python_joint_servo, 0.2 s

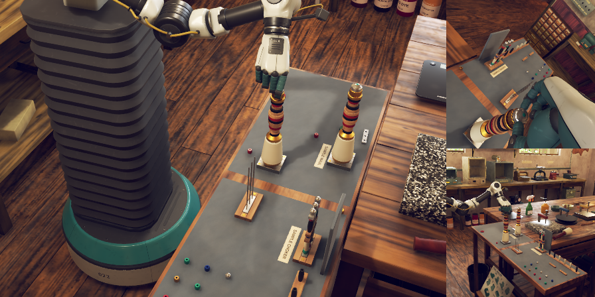R joints 52 -8 62 -44 -105 70, 597 -263 1098, 0 0 -100, 18 -98 0, 10, tips 17 29 106, 18 64 108, 6 43 69, -10 40 61, -21 40 56. Torso joints 451. Base. Camera 778 -1330 1895, -21 71 -67, 96 29 1
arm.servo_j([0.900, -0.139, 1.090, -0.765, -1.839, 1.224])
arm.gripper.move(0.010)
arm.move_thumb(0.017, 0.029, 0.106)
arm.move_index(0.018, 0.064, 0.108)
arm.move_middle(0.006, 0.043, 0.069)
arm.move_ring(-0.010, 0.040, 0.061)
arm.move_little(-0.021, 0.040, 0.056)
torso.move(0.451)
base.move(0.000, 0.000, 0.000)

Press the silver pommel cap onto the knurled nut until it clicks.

arm.servo_j([0.901, -0.140, 1.094, -0.768, -1.842, 1.221])
arm.gripper.move(0.000)
arm.move_thumb(0.017, 0.035, 0.104)
arm.move_index(0.019, 0.056, 0.104)
arm.move_middle(0.006, 0.043, 0.066)
arm.move_ring(-0.010, 0.040, 0.059)
arm.move_little(-0.021, 0.040, 0.054)
